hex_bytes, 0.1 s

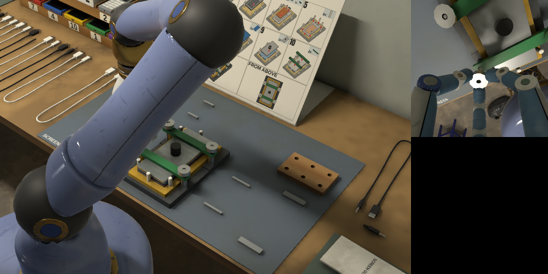R -119 776 912, 0 100 0, -12 0 -99, 19, tips 0 -19 146, 15 8 146, -15 8 146. Base. Camera 865, 1 65 76, 100 -2 0

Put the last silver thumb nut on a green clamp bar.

80480481C80C80A7FCF74800800800800800800800800800800800800
